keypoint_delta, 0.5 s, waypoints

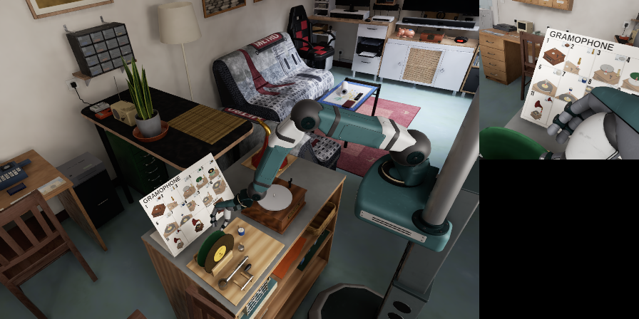R -156 928 782, -34 85 -39, -76 0 65, 22, tips 15 28 124, 24 65 125, 6 65 126. Base. Camera 1107, -4 60 80, 100 7 0

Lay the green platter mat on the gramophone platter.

R491522490498501502504501495t500501500m500500500 B500500500
